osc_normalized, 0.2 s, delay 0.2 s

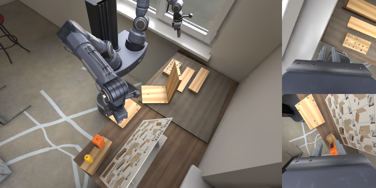R 438 -486 313, -2 -2 -100, 94 -35 -1, 43. L 310 385 215, 32 12 -94, 34 -94 0, 18. Base. Camera 653 -681 970, -26 47 -84, 79 60 9

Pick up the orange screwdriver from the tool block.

[-0.049, -0.254, -0.079, 0.017, -0.004, 0.264, -0.16, 0.000, 0.000, 0.000, 0.000, 0.000, 0.000, 0.67, 0.000, 0.000, 0.000]
